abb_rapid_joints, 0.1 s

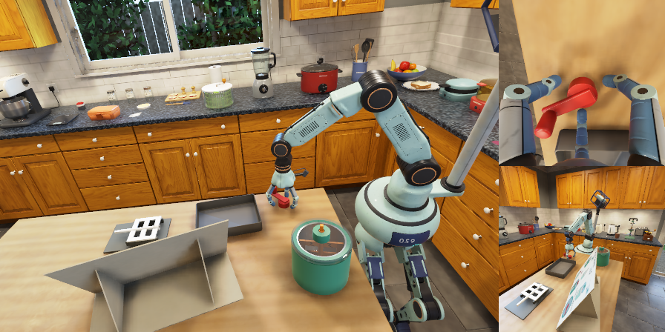R joints 93 28 103 15 51 -84, -37 -496 20, 0 0 -100, 95 -31 0, 71, tips 0 -44 147, 38 22 146, -38 22 146. Torso joints 166. Base. Camera 894 -545 742, -86 -7 -51, -3 100 -9
MoveAbsJ [92.6,27.9,102.6,14.7,50.8,-84.2], vmax, fine, tool0;
g_MoveTo 71.4;
Set_thumb [0.0,-43.6,146.5];
Set_index [37.9,21.8,146.3];
Set_middle [-37.9,22.0,146.1];
Set_torso [166.4];
Set_base [0.0,0.0,0.0];

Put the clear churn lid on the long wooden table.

MoveAbsJ [92.9,26.8,101.9,14.3,52.6,-83.9], vmax, fine, tool0;
g_MoveTo 71.7;
Set_thumb [0.0,-43.5,146.6];
Set_index [38.2,21.8,146.4];
Set_middle [-38.0,22.2,146.1];
Set_base [-0.2,0.0,0.0];
